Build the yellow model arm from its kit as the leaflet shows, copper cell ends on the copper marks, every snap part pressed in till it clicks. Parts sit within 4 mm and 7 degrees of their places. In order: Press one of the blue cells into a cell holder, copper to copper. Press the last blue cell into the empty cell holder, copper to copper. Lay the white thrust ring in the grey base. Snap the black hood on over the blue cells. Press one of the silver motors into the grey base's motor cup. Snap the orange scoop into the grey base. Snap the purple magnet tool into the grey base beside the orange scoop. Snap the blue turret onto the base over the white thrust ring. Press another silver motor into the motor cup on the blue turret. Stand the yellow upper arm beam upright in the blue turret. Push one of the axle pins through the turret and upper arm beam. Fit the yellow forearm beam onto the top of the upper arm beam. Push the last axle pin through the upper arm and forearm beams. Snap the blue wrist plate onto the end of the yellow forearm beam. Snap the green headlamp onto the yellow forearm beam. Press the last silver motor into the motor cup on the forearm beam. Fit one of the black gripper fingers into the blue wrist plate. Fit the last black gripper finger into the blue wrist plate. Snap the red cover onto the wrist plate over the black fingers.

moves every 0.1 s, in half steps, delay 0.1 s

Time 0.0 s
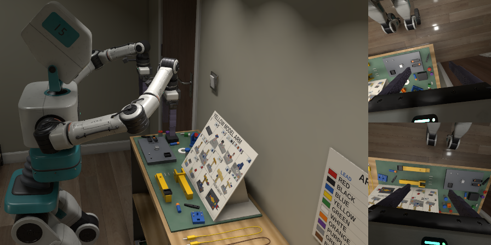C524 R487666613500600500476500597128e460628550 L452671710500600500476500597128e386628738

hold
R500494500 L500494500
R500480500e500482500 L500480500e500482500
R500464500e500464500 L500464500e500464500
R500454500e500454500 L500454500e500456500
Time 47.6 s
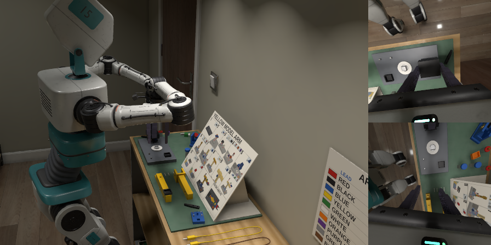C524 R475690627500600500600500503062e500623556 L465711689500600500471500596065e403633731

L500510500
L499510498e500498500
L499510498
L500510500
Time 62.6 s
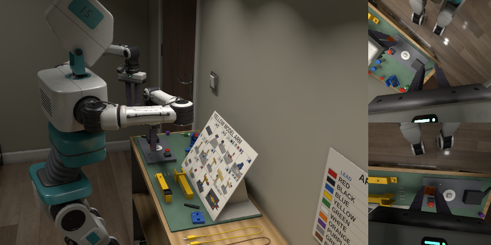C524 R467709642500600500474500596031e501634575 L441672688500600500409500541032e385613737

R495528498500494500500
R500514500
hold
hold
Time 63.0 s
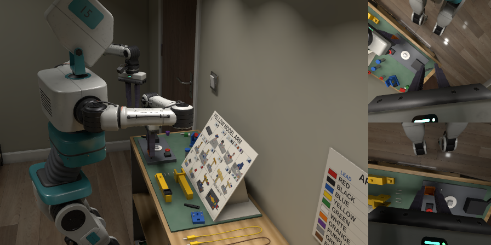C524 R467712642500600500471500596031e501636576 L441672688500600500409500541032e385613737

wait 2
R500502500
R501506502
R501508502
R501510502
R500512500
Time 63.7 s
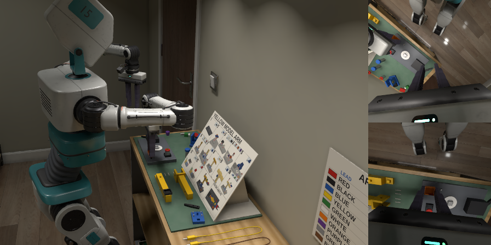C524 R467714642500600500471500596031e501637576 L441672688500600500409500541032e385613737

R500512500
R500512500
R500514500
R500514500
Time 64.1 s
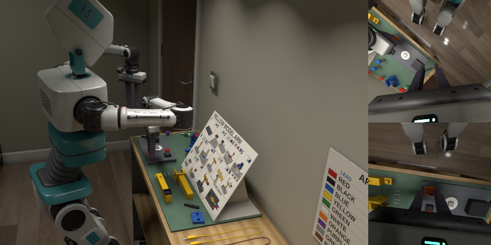C524 R467716642500600500471500596031e501638576 L441672688500600500409500541032e385613737

hold
R500504500
R500500500
R500498500
hold
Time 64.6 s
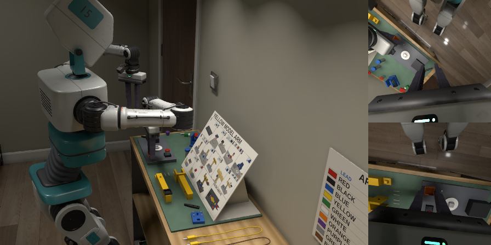C524 R467716642500600500471500596031e501638576 L441672688500600500409500541032e385613737

hold
R500498500502500499515
R500498500500500500509
hold
hold
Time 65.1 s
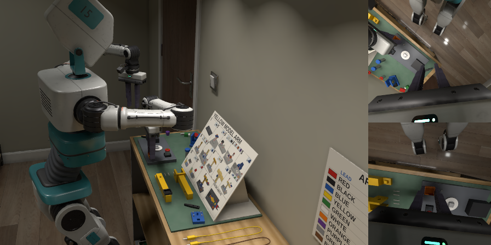C524 R467716642500600500471500596031e501638576 L441672688500600500409500541032e385613737

hold
hold
hold
hold
R500486500e501484502 L509508507503496501506
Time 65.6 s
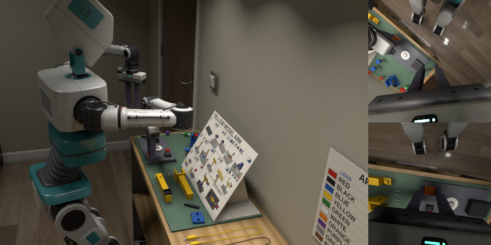C524 R467716642500600500471500596040e501638576 L441672688500600500409500541032e385613737

R500462500 L528520520509492501500
R511444483500508500500 L548534534517486500500
R529434456500522500500 L567546547525480500500e554496477
R542440432500530500500 L576554554529478498500
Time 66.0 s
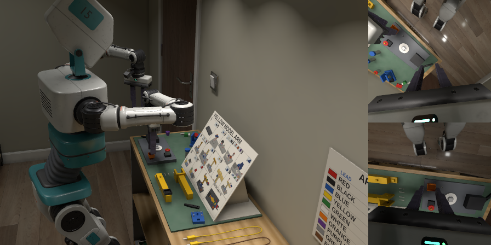C524 R470705638500600500479500598040e501631570 L451679695498599512405495531038e394614734

R550454419500530500500 L579556557530478496500
R555466413500530500500 L579560557532478493500
R557470413498532501500 L578560555532480493500
R558474410498532501500 L576562554531480491500
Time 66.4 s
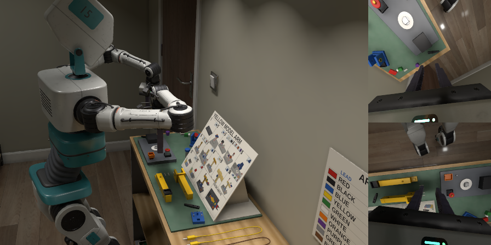C524 R481696619500600501503499600040e499628546 L468692707497594534401492513038e408618725

R558476410498530501500 L571566554530480490500e563532451
R552480418498528501500 L560566545528482490500
R545484429498524501500 L545562533526486489500
R534486446497518499500 L528554520518490492500
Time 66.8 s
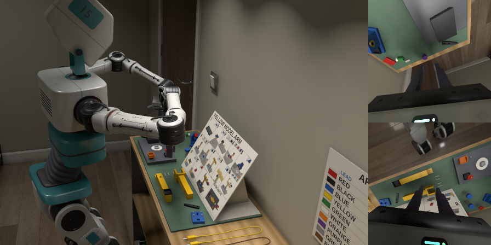C524 R493691601500600501524500597040e490629526 L481707716497585552400497498038e420626715

R524490464499512498500 L511540509509496495500
R514494480500508500500 L503524503
hold
L500502500
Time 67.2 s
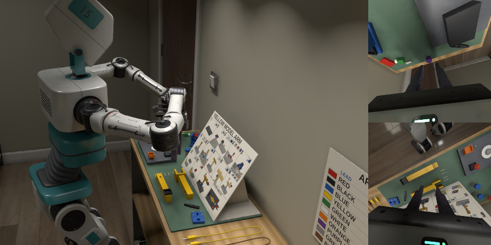C524 R496690596500600501530499595040e487630521 L483712718497583556400500496038e422631713

hold
hold
hold
L500502500494498500500
L500504500485498499500
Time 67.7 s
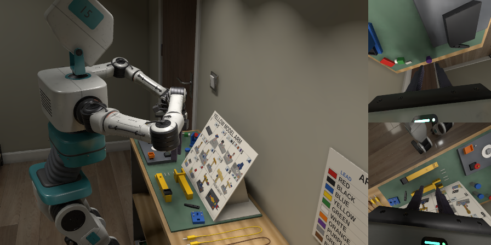C524 R496690596500600500530500595040e488630521 L483712717497583555400500496038e422631714

L500506500476500498500
L499506498470500498500
L500504500468500498500e471500531
L500504500468500498500
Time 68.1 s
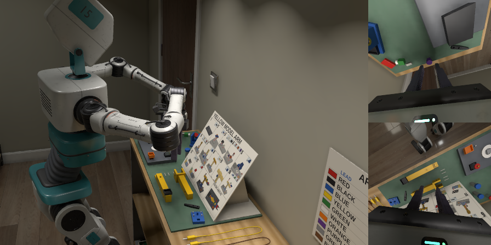C524 R496690596500600500530500595040e488630521 L483714717498593538400500495038e417631720

L499504498467500497500
L497504499465500497500
L500502500465500497500
L500506500470498498500
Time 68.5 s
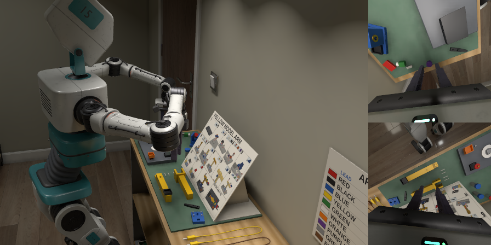C524 R496690596500600500530500595040e488630521 L483714717500599513400500495038e410634726

L499522498480498498500
L500534500492500501500
L500532500
L502524499500500500500
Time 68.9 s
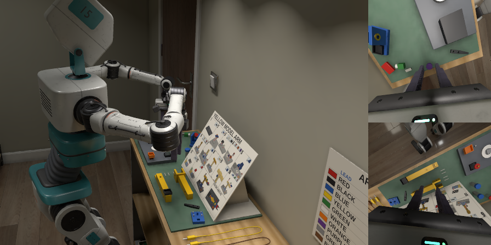C524 R496690596500600500530500595040e488630521 L483718717500600500400500494038e409638727

hold
L500504500
L500500500500500500472
hold
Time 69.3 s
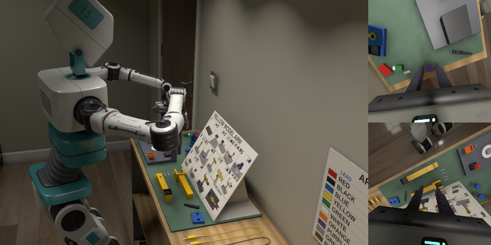C524 R496690596500600500530500595040e488630521 L483722717500600500400500495038e410640727

hold
hold
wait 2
L500496500
L499478498
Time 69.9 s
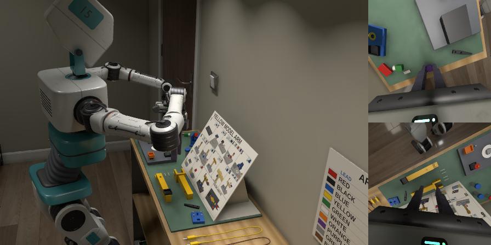C524 R496690596500600500530500595040e488630521 L483722717500600500400500495021e410640727

Re500498500 L497458491e496472506
L490442465e491460505
L482438441
L478448423500502500500
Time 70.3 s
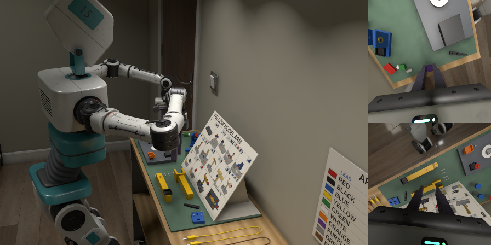C524 R496690596500600500530500595040e488629521 L482713714500600500400500495021e409634728

L476462413
L474472407
L474480405
L474486405e518482483
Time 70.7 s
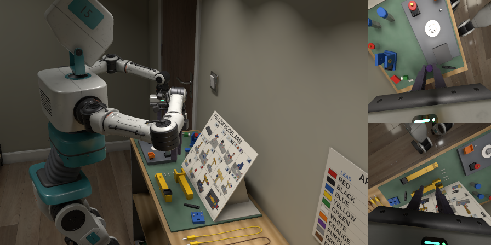C524 R496690596500600500530500595040e488629521 L475704692501600501400501495021e410629727

L473492404
L472500402
L473506404498502501500
L474512405
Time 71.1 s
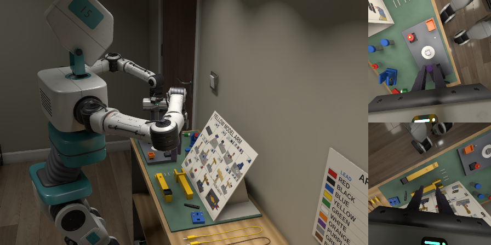C524 R496690596500600500530500595040e488629521 L470702674500600501400501495021e414627723

L476520411
L480532431
L486540454
L494536477
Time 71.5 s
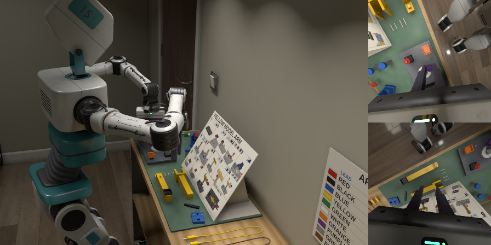C524 R496690596500600500530500595040e488629521 L464708654500600501400500496021e422630714

L497526492e503508497
L500514500
hold
hold
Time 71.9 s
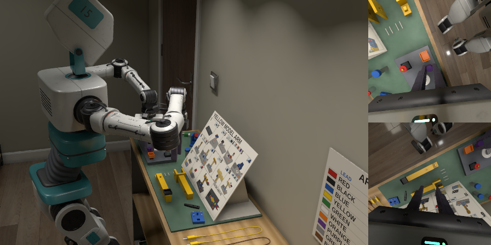C524 R496690596500600500530500595040e488629521 L464713652500600500400500496021e422631713

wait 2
L501502502
L499506504
L499510504500502500500
L499510503
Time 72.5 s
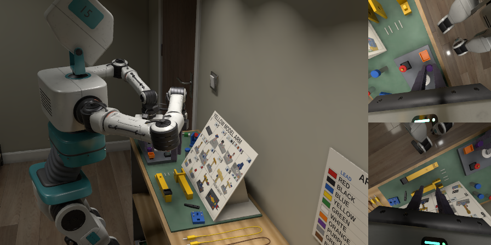C524 R496690596500600500530500595040e488629521 L464714653500600500400500497021e422632714

L498510501
L499512498
L502512499
L502514499
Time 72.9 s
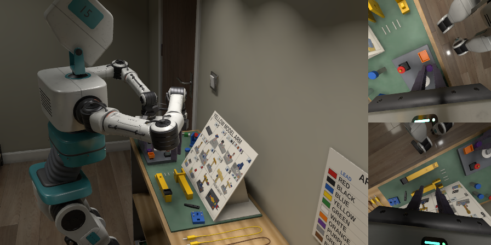C524 R496690596500600500530500595040e488629521 L463716653500600500400500497021e422633714

L502514499500500500500
hold
L502506499
L502500499
L502498499
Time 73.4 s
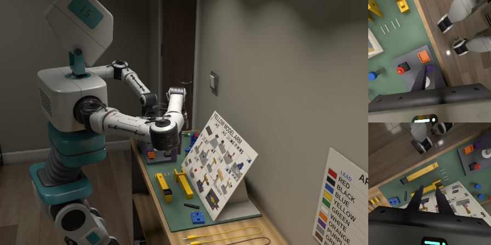C524 R496690596500600500530500595040e488629521 L463717653500600500400500497021e422634713

hold
hold
L502498499500500500514
L502498499500500500509
hold
